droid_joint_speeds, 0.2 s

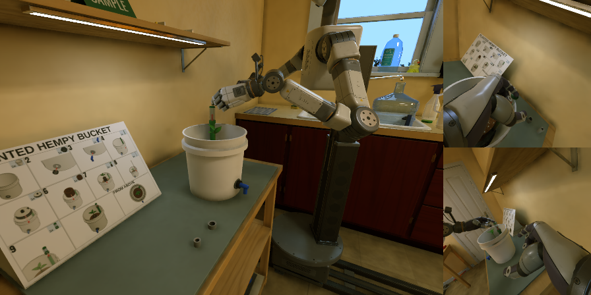R joints 46 45 -69 125 38 -23 85, 427 53 342, -18 87 -46, 94 29 18, 55, tips 15 -1 125, 15 94 125, 6 44 74, -10 40 66, -21 39 59. L joints -10 39 23 121 54 -52 62, 524 364 336, 53 -68 -51, -79 -61 -1, 23, tips 15 -19 125, 14 -71 126, 6 -43 74, -10 -40 66, -22 -40 59. Torso joints 864. Base. Camera 419 1206 456, 11 -93 -34, -99 -11 1

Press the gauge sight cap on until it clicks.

[0.01, 0.00, -0.01, -0.02, 0.02, 0.02, -0.01, 0.43, 0.000, 0.000, 0.000, 0.000, 0.000, 0.000, 0.000, 0.000, 0.000, 0.000, 0.000, 0.000, 0.000, 0.000, 0.000, 0.06, 0.03, -0.01, 0.00, 0.00, -0.05, 0.05, 0.76, 0.000, 0.000, 0.000, 0.014, -0.015, 0.002, 0.000, 0.000, 0.000, 0.000, 0.000, 0.000, 0.000, 0.000, 0.000, 0.002, 0.000, 0.000, 0.00]
